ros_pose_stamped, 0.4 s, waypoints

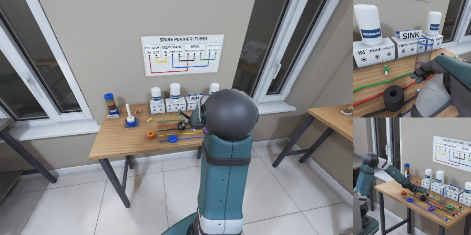R 568 -220 84, 55 25 -80, 41 -91 0, 82, tips 15 -2 124, 21 95 126, 4 95 125. Base. Camera 16 133 636, 70 -36 -62, -46 -89 0
pose: {position: {x: 0.5676, y: -0.2200, z: 0.0844}, orientation: {x: -0.927, y: -0.197, z: -0.312, w: 0.068}}
gripper: {position: 0.0821}
thumb: {thumb_x: 0.0150, thumb_y: -0.0017, thumb_z: 0.1244}
index: {index_x: 0.0209, index_y: 0.0955, index_z: 0.1256}
middle: {middle_x: 0.0040, middle_y: 0.0953, middle_z: 0.1253}
base: {forward: 0.0000, left: 0.0000, turn_left: 0.000}

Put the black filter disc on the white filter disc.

pose: {position: {x: 0.6005, y: -0.2243, z: 0.0500}, orientation: {x: -0.924, y: -0.207, z: -0.313, w: 0.069}}
gripper: {position: 0.0663}
thumb: {thumb_x: 0.0152, thumb_y: 0.0073, thumb_z: 0.1244}
index: {index_x: 0.0209, index_y: 0.0882, index_z: 0.1256}
middle: {middle_x: 0.0041, middle_y: 0.0863, middle_z: 0.1253}
